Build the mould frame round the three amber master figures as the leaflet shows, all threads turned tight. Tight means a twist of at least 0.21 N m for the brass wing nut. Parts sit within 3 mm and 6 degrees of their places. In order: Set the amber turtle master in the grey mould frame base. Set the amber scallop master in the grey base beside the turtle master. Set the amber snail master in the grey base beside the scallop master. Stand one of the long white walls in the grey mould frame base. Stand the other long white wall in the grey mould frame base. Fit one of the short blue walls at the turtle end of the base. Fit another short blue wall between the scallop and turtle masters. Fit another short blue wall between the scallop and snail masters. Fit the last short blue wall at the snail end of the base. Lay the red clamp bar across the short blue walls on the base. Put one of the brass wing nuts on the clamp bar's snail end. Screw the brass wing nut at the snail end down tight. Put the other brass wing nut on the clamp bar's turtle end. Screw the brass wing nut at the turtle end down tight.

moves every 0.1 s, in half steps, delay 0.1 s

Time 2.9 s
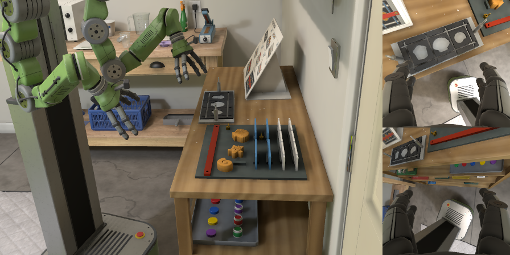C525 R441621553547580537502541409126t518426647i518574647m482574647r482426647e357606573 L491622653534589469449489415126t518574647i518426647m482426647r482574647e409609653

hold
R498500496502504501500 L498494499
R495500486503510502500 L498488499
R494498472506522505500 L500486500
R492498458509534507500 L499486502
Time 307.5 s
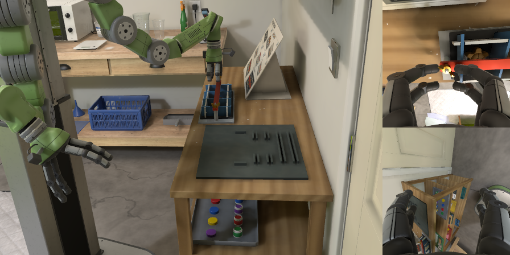C525 R424621462560580498420560499126t518426647i518574647m482574647r482426647e374607530 L515638681500600500482500402024t519521630i518481630m482480630r482520630e455589635

L497498498500494500500t500496500i500499500m500504500r500496500
L497498498500494500500i500499500m500504501r500496501
Lt500496500m500504500r500496500
L497498498t500496500m500505500r500495500
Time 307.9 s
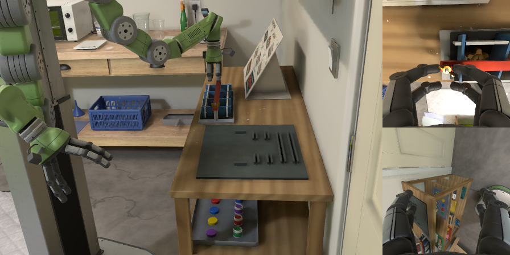C525 R424621462560580498420560499126t518426647i518574647m482574647r482426647e374607530 L515638681500600500486500401019t519517631i518482631m482484630r482515630e455589634

L498498499500506500500t500496500m500505500r500495500
L499498502500518500500t500496500m500505500r500495500
L499498504500530500500t500502500m500505500r500495500
L499498507500550500500m500505500r500495500
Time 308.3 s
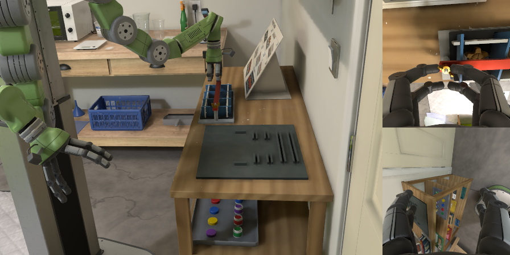C525 R424621462560580498420560499126t518426647i518574647m482574647r482426647e374607530 L515638681500600500480500402016t519513631i518481631m482490631r482510631e455589635

L503498510500572500500m500505500r500495500
L505498509500590500500t500495498i500507497m500504497r500495497
L508498509501604498500t500490496i500513494m500509493r500490493
L511496506501610498500t500490495i500513493m500510492r500490492
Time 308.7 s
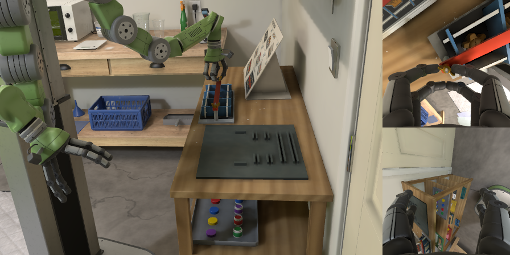C525 R424621462560580498420560499126t518426647i518574647m482574647r482426647e374607530 L516638683499600500435500424017t519515631i518482631m482493631r482506631e456587636

L514496505500610500500t500491495i500513493m500511492r500489492
L517496501500612500500t499491494i500512493m500512491r500488491
L517494498500612500500i500512493m500513492r500487491
L516494492500610500500t500489494i500514493m500514492r500486491
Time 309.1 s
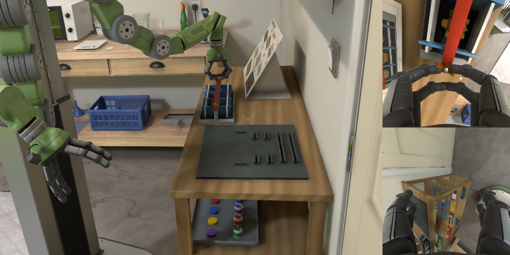C525 R424621462560580498420560499126t518426647i518574647m482574647r482426647e374607530 L518638684500600500400500498010t519512630i518486629m482494629r482505629e458584637

L516494489498610499500
L513496487498610499500
L509496485501612498500
L505496481500612500500
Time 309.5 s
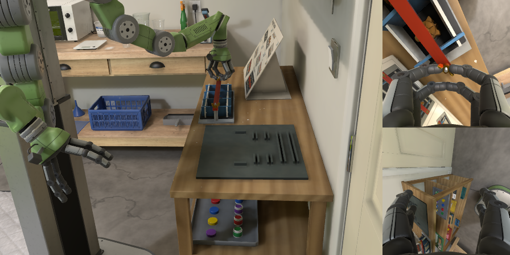C525 R424621462560580498420560499126t518426647i518574647m482574647r482426647e374607530 L522638683500600500431500573009t519511630i518486630m482495629r482505629e460582637

L503496480500610500500
L499496479500610500500
L494496478500610500500
L490496480500610500500
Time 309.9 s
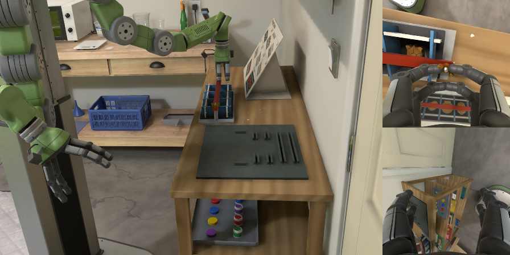C525 R424621462560580498420560499126t518426647i518574647m482574647r482426647e374607530 L523638680500600500509500600009t519511630i518486630m482495629r482505629e460581635

L488496483500612500500
L484496485500610500500
L481496488500610500500
L481496492499610502500
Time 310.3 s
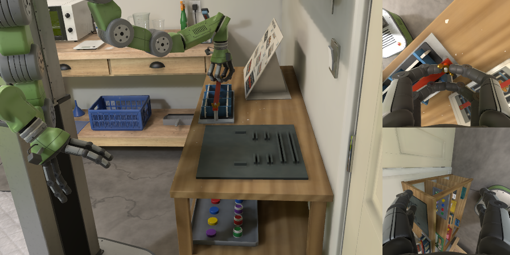C525 R424621462560580498420560499126t518426647i518574647m482574647r482426647e374607530 L522638676500600500580500560009t519511631i518486630m482495629r482505629e458581633

L480496497500610500500
L480496500500610500500
L482496504500610500500
L482496507500610500500
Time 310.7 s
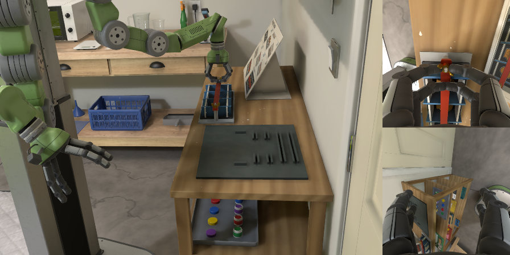C525 R424621462560580498420560499126t518426647i518574647m482574647r482426647e374607530 L518638675500600500598500481009t519511631i518486630m482495629r482505629e455580632

L484496511500610500500
L487496513500610500500
L491496515501608498500
L493496515501596498500
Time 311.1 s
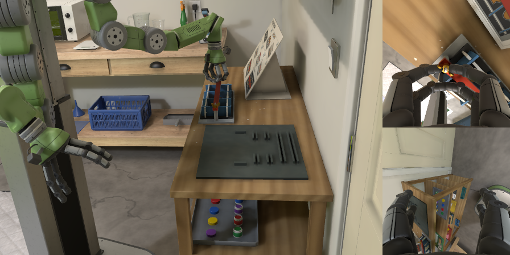C525 R424621462560580498420560499126t518426647i518574647m482574647r482426647e374607530 L515638677500600500552500414009t519511631i518486630m482495629r482505629e453577632

L497496513500578500500
Re500500500 L500496510500554500500e505478506
L501496506500532500500t499489492e502472504
Re500500500 L500496503500516500500
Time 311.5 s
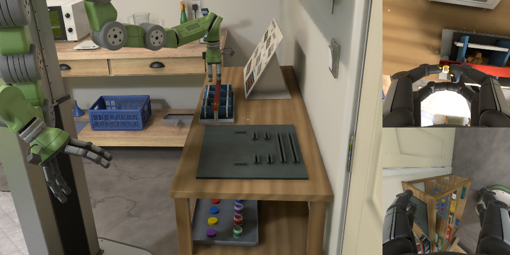C525 R424621462560580498420560499126t518426647i518574647m482574647r482426647e374607530 L514638680500600500495500400009t519511631i518486630m482495629r482505629e453574633

Re500504497 Le500484500
hold
hold
hold
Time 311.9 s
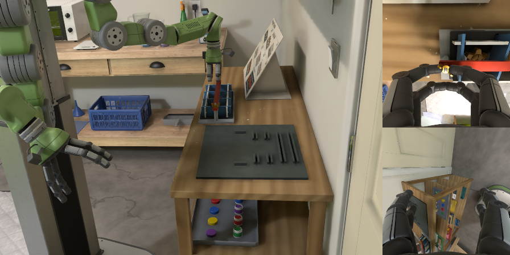C525 R424621462560580498420560499126t518426647i518574647m482574647r482426647e374607530 L514638680500600500487500401009t518511630i518486630m482495629r482505629e454571634

L500496500501496498500t500494496i500507497m500507496r500492496
L500494500501490498500t500499500i500501500m500501500r500499500
L500494497500474500500t500501500i500499500m500499500r500501500
L502496494500456500500t500501500i500498500m500499500r500502500
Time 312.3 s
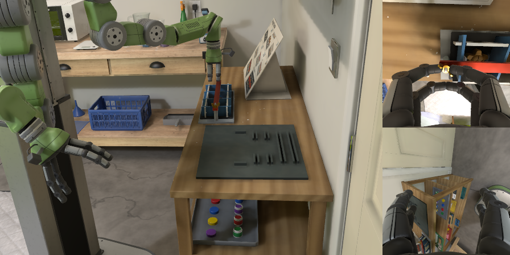C525 R424621462560580498420560499126t518426647i518574647m482574647r482426647e374607530 L514638680500600500493500400011t518512631i518485631m482494630r482506630e453571633

L502496491501434498500t500502499i500498499m500498499r500502499
L501496488501416498500t500502499i500497500m500498500r500502500
L503498487500406500500t501509500i500492500m500488500r500511500
L505498486500400500500t501513500i500487500m500483501r500517501
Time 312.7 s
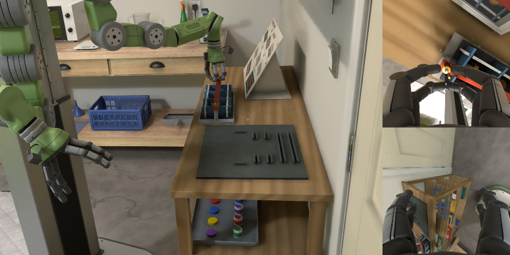C525 R424621462560580498420560499126t518426647i518574647m482574647r482426647e374607530 L515638678500600501545501411016t518515631i518483630m482492629r482509630e453573632

L507498488500398500500t501510500i500490500m500484501
L510498490500400500500i500495500
L512498494500400500500i500501500r500505500
L512498494500398500500i500502500r500502500
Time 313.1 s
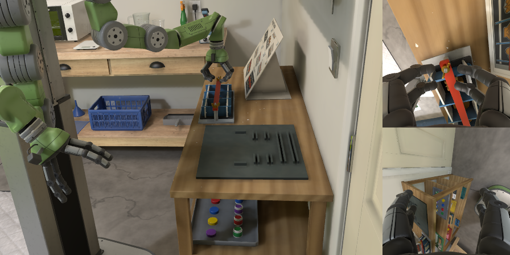C525 R424621462560580498420560499126t518426647i518574647m482574647r482426647e374607530 L518638676499600501594501466038t519526631i518472630m482475630r482524631e455576632

L513498500501398498500i500501500
L512498501501398498500
L510498503500398500500
L511498506500398500500
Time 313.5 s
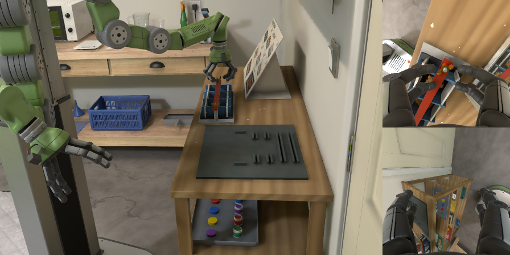C525 R424621462560580498420560499126t518426647i518574647m482574647r482426647e374607530 L521638676499600500591500542037t519527631i518474630m482474631r482526631e457578633

L508498509500400500500
L506496512501402498500
L503498512501412498500
L500498510500426500500
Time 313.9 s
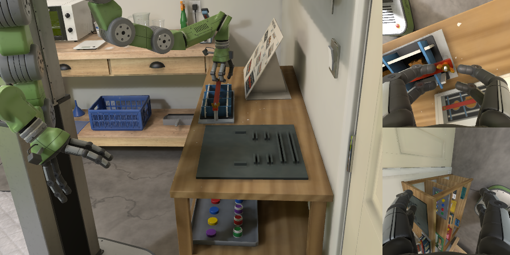C525 R424621462560580498420560499126t518426647i518574647m482574647r482426647e374607530 L523638679499600500539500592037t519527631i518474630m482474631r482526631e460578635

L498496506500450500500
L498498503500470500500
L499498502501484498500
L498496499501492498500
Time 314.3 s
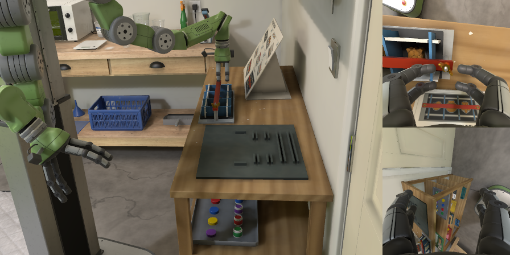C525 R424621462560580498420560499126t518426647i518574647m482574647r482426647e374607530 L524638680499600500505500600037t519527631i518474630m482474631r482526631e461579636

L497498498
hold
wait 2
L497498500500498500500t500495500i500505500m500505500r500495500
L496498499500496500500
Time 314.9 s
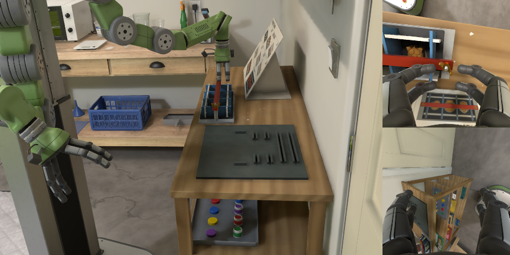C525 R424621462560580498420560499126t518426647i518574647m482574647r482426647e374607530 L524638680500600500503500600037t519527631i518474630m482474631r482526631e461579636

L496498499500496500500t500495500m500505500r500495500
L496498499500494500500t500497500i500505500m500505500r500495500
L496498499i500505500m500505500r500495500
L494498498501496498500t500498500i500505500m500505500r500495500
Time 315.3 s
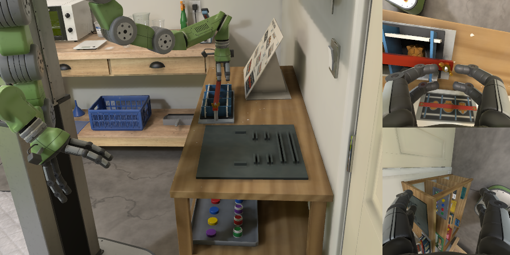C525 R424621462560580498420560499126t518426647i518574647m482574647r482426647e374607530 L523638680499600500499500600026t519521631i518479630m482480630r482520631e461579636

L496498499500494497500t500497500i500505500m500505500r500495500
L496496499498494499500t500496500i500505500m500505500r500495500
L497496500500496500500t500496500i500505500m500505500r500495500
L497498500500496500500t500496500i500505500m500505500r500495500
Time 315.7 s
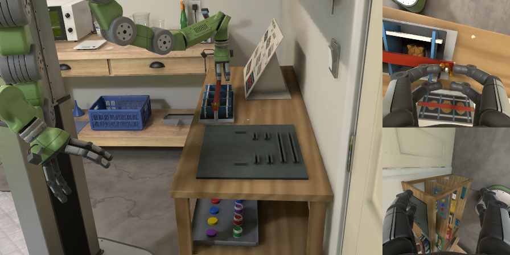C525 R424621462560580498420560499126t518426647i518574647m482574647r482426647e374607530 L523638680500600499496501600017t519518631i518485630m482485631r482514631e460580636

L497498500500500500500t500496500i500499500m500505500r500495500
L497498498500506500500t500496500i500499500m500505500r500495500
L497498498500518500500t500501500m500505500r500495500
L496498495500530500500t500500499i500501500m500503500r500498500
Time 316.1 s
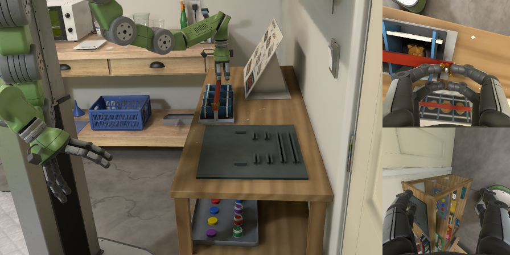C525 R424621462560580498420560499126t518426647i518574647m482574647r482426647e374607530 L523638680500600500496500600012t519514631i518486631m482491631r482509631e460580636

L497498490500550500500t500496497i500507496m500505496r500495496
L494498488500570500500t500492495i500512493m500509493r500491493
Re498500499 L491498488500584500500t500494498i500509496m500505496r500494496e492492491
L490496487501590498500t500495498i500509496m500505497r500494497e490492490
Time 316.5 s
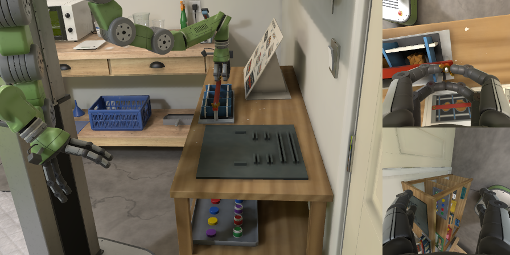C525 R424621462560580498420560499126t518426647i518574647m482574647r482426647e374607530 L523638679499600499533501595011t519513630i518486630m482494629r482506629e460579635

L487496487500594500500t500494498i500511495m500507496r500493496
L486498489500594500500t500493496i500512493m500509495r500491495
L486498492498594499500t500492495i500513492m500510494r500490494
L485498493498594499500t500490494i500515490m500511492r500488492
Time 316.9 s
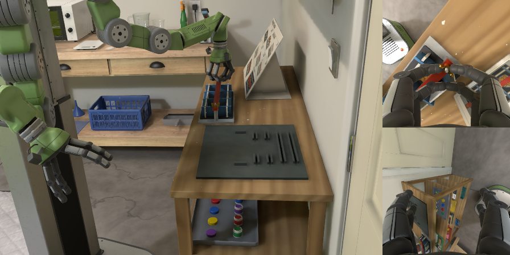C525 R424621462560580498420560499126t518426647i518574647m482574647r482426647e374606531 L521638676500600500586500551010t519513631i518487631m482494629r482506629e457578633

L482498497500594500500i500516489m500513491r500487491
L483498499500592500500
L483498502500594500500m500512492
L483498502500594500500
